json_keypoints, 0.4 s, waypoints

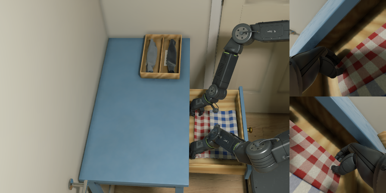R 556 -104 681, -3 0 -100, 100 -2 -3, 19, tips 13 24 104, 17 56 105, 3 55 105, -11 54 102, -23 56 92. L 555 117 681, -3 0 -100, -100 0 3, 15, tips 13 -27 103, 17 -53 105, 3 -55 105, -11 -52 102, -24 -54 92. Base. Camera 628 892 2154, 11 -60 -79, -99 -9 -8
{"right": {"points": [560.2, -103.9, 800.7, 536.6, -103.3, 681.4, 575.6, -104.0, 680.1], "thumb": [12.8, 23.9, 104.2], "index": [17.4, 55.7, 105.1], "middle": [3.3, 55.4, 105.2], "ring": [-10.8, 54.1, 102.0], "little": [-22.9, 55.6, 92.0]}, "left": {"points": [559.3, 117.4, 800.4, 538.0, 117.2, 681.1, 572.5, 117.3, 679.9], "thumb": [12.9, -27.2, 103.3], "index": [17.4, -53.2, 104.7], "middle": [3.4, -55.3, 105.1], "ring": [-10.7, -52.3, 102.3], "little": [-23.6, -53.6, 92.0]}, "base": [0.0, 0.0, 0.000]}

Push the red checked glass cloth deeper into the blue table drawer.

{"right": {"points": [557.6, -104.0, 798.9, 538.0, -103.5, 679.5, 569.4, -104.0, 678.4], "thumb": [12.8, 28.2, 103.8], "index": [17.4, 51.7, 104.6], "middle": [3.3, 51.1, 105.2], "ring": [-10.8, 51.8, 102.0], "little": [-22.9, 53.4, 92.0]}, "left": {"points": [559.1, 117.4, 799.9, 545.1, 117.2, 680.3, 565.1, 117.3, 679.6], "thumb": [14.1, -41.2, 98.8], "index": [17.4, -45.2, 102.4], "middle": [3.4, -50.1, 103.5], "ring": [-10.7, -49.2, 102.3], "little": [-23.6, -51.2, 92.0]}}
